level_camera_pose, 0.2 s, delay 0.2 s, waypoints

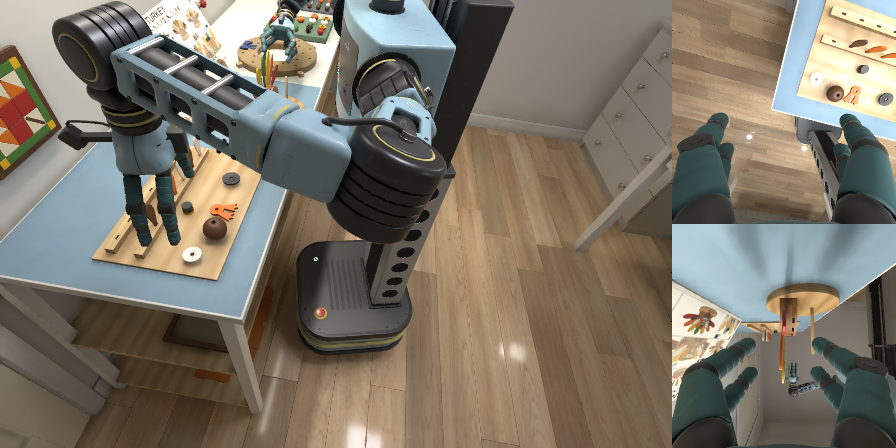R -154 563 1232, -13 42 -90, 99 0 -15, 58, tips 19 -37 131, 19 37 131, -19 39 131, -19 -38 131. L -212 395 369, 0 100 0, -11 0 99, 112, tips 19 66 131, 19 -66 131, -19 -66 131, -19 66 131. Base. Camera 1468, 6 75 65, 100 -8 0
R461641558487542410599500485058t500500500i500500500m500500500r500500500 L447599342500600500489500599112t500500500i500500500m500500500r500500500 B500500500

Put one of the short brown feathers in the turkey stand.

R459628533488556418599500485058
